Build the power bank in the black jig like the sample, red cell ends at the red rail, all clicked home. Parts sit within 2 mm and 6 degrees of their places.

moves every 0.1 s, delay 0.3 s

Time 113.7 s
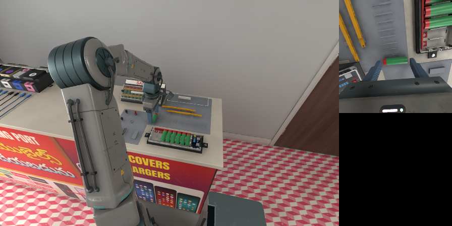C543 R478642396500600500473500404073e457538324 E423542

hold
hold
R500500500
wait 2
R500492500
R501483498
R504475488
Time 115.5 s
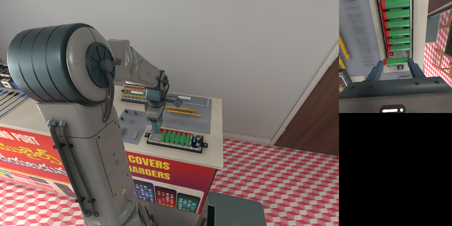C543 R486632371501600501479501402064e466525300 E423542

hold
R500501500
hold
hold
hold
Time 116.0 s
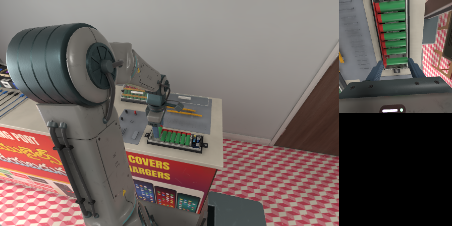C543 R487635368501600500480500402064e467525299 E423542

R500504500
R500509500
R500512501
R500511500
R500510500
R500509500501500500500
R500509500
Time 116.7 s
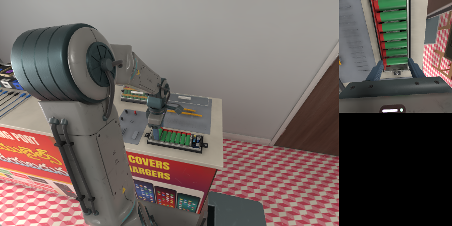C543 R487638368501600500479500402064e466526301 E423542

R500507500
hold
hold
R500503500
R501500500500500500510
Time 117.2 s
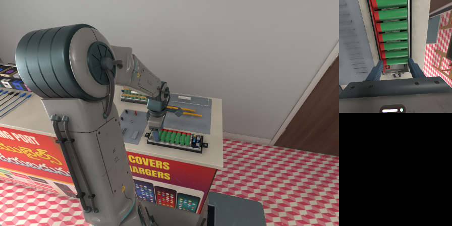C543 R487641368501600500479501402064e465527304 E423542

R501499500500500500505
hold
hold
hold
hold
R499492501
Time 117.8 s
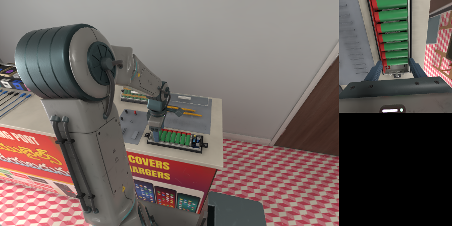C543 R487641368501600500479500402069e465526303 E423542

R495484501
R481481502500498500500
R466484502500496500511
R450491504499495500500
R443497505499494500500
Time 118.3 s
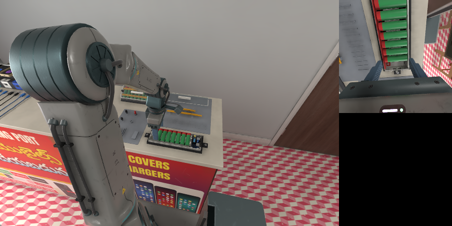C543 R486636368501600501480501402069e466526301 E423542

R440500506500494500500
R441500505500494500500
R447500504500495501500
R454501504500495501500
R465502504500496501500
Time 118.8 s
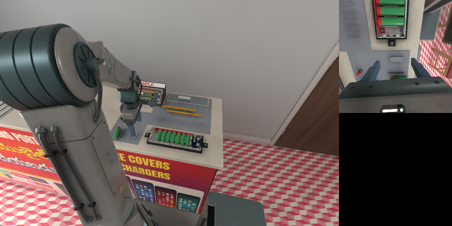C543 R462633370501600500488500401080e461525297 E423542

R473502502500497501500
R482503501
R490504501500499500500
R496503501
R499502501
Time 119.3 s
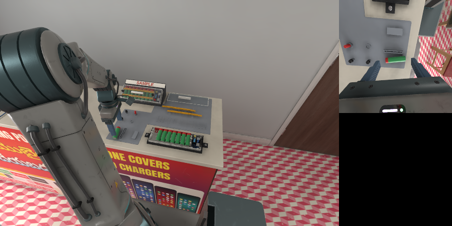C543 R439634372500600500496500400080e454527299 E423542

R500501500
hold
hold
R500508500500500500493
R500516500
R500518500
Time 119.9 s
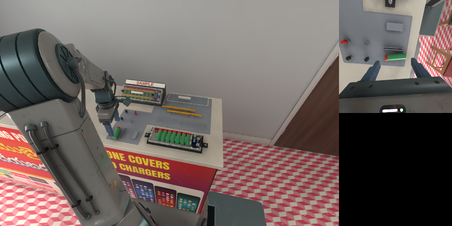C543 R437635372500600500497500400080e452528300 E423542

R500513500
R501507500e501501505
R500504500
hold
hold
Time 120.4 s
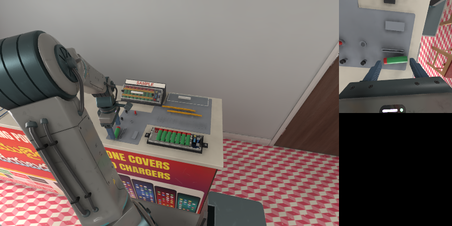C543 R437641372500600500497500400073e450529303 E423542

hold
hold
R500500500500500500477
hold
hold
hold
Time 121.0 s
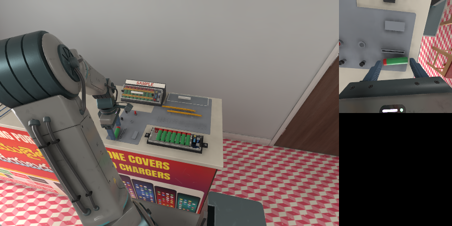C543 R437642372500600500497500400073e450530304 E423542

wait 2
R501491500
R503482500
R514474499500502500500
R527472498500503500500
R544479497500505500500
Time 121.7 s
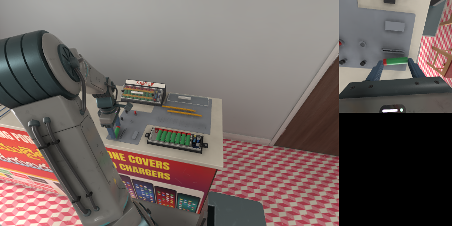C543 R438641372500600500497500400064e451529303 E423542

R555490495500506500500
R558498495500507500500
R556500496500506499500
R549501496500506499500
R542502496501505499500
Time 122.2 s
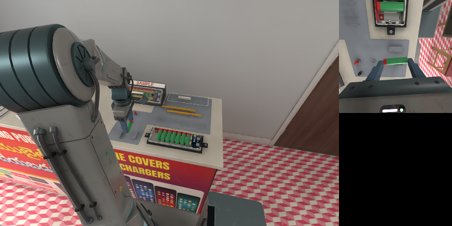C543 R457631371500600500489500401064e460525297 E423542

R533504497501504499500
R525506498500503500500
R514508500
R506508500
R502505500500500499500
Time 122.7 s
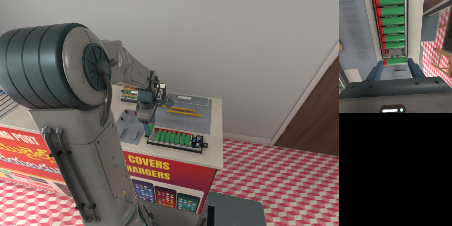C543 R479632369501600501480501402064e466524296 E423542

R500502500
hold
hold
hold
R500505500
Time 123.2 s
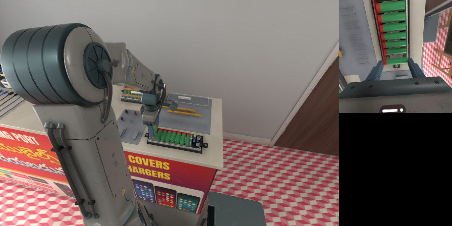C543 R482635369501600501479501402064e465525299 E423542

R500510499
R500512499
R499511500
R499510500
R500510500
R500509500
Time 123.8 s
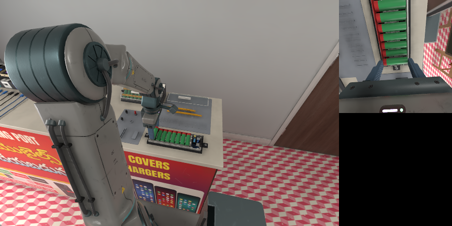C543 R482638369501600501479501402064e464526300 E423542

R500508500
R500507500
hold
hold
R500503500
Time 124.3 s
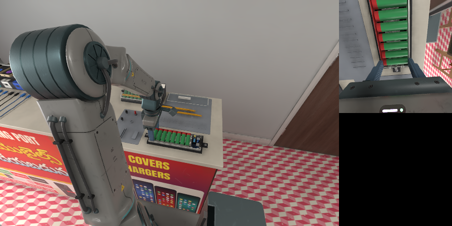C543 R482641369501600500479501402064e463527303 E423542

R500500500500500500510
R500500500500500500505
hold
hold
hold
hold
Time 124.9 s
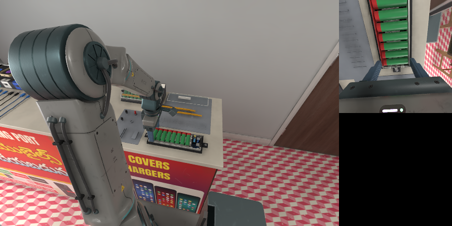C543 R482641369501600501479501402073e464527303 E423542

R501491501
R504484504
R514482515
R526487527500500500460
R536493538499500501460
R541498543499500501467
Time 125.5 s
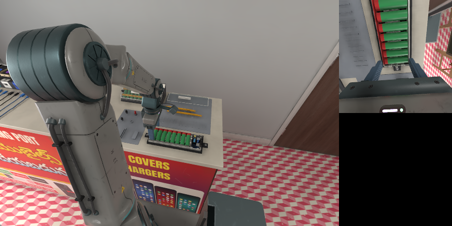C543 R482639369501600501479501402069e464526301 E423542

R543500544
R542501544e515523542
R538501539501500500500
R533501534
R525502527
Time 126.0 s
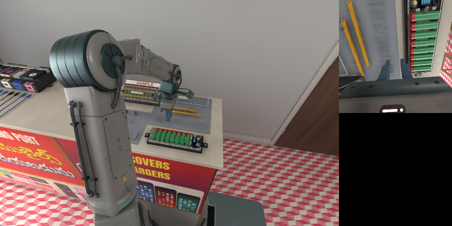C543 R500634388500600499479500402025e465534319 E423542

R519504520
R512505512
R507505506
R502504503
R501503501
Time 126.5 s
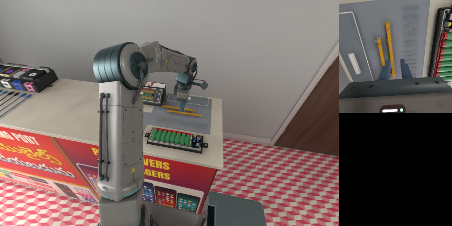C543 R514635404500600500479500402025e473544334 E423542

hold
hold
hold
R500508499500500500493
R500516499
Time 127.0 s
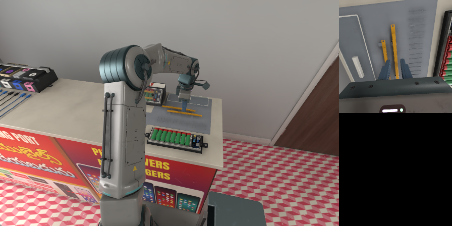C543 R517637407500600500479500402025e474546337 E423542

R500517499
R500512500500501500500
R500507500
R499504500
hold
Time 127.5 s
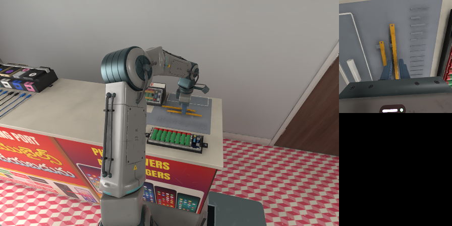C543 R517642406500600500479500402018e474547338 E423542

hold
R500500500
hold
R500500500500500500482
hold
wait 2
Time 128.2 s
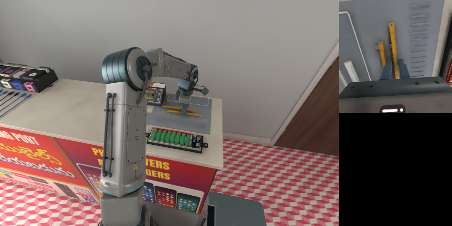C543 R517644406500600500478500402018e474548339 E423542

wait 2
R500491499
R499480496
R494470483
R487469468
R480478452500499500500
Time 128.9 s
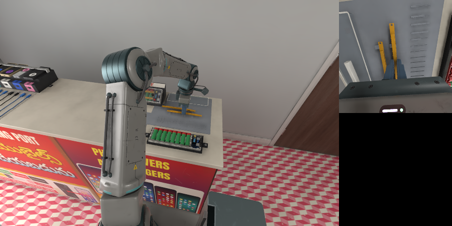C543 R517643406500600500478500402007e474548338 E423542

R477491443
R477499442
R479500446
R481500453
R484501460
